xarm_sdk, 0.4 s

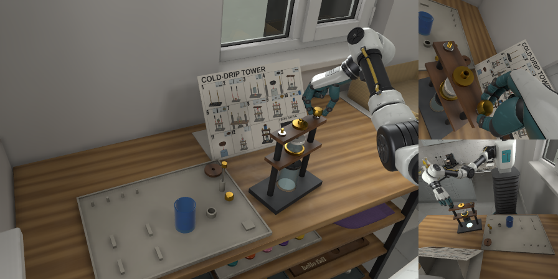R 583 -498 274, 0 0 -100, 78 62 0, 23, tips 15 27 125, 24 65 125, 6 65 125, -10 40 66, -21 39 60. Base. Camera 11 274 825, 66 -45 -60, -54 -84 4
arm.set_servo_cartesian([583.3, -498.1, 274.2, -180.0, -0.2, 128.5])
arm.set_gripper_position(200)
arm.move_thumb(15.2, 27.4, 124.6)
arm.move_index(23.7, 65.4, 125.4)
arm.move_middle(6.2, 64.7, 125.5)
arm.move_ring(-9.7, 40.2, 66.1)
arm.move_little(-21.3, 38.8, 59.7)
base.move(0.0, 0.0, 0.0)

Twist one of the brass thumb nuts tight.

arm.set_servo_cartesian([583.0, -498.5, 275.0, -180.2, -0.3, 130.3])
arm.set_gripper_position(58)
arm.move_thumb(16.2, 38.4, 121.6)
arm.move_index(22.7, 60.3, 124.0)
arm.move_middle(6.2, 60.1, 123.0)
arm.move_ring(-9.7, 40.2, 61.4)
arm.move_little(-20.3, 40.3, 54.9)
base.move(-0.1, 0.0, 0.0)
